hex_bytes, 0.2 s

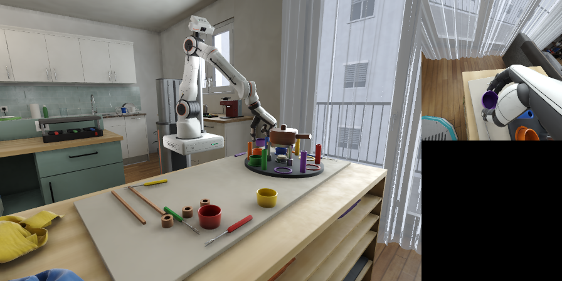R 272 239 1159, -16 97 17, 99 17 -1, 49, tips 22 31 176, 34 100 178, 9 102 178, -14 59 81, -31 59 73. Base. Camera 315, -1 20 98, 100 3 0

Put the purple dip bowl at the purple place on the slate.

7E77A05DB7F581C818BFC8008008008008008008008008007F58157EC800800800800800800
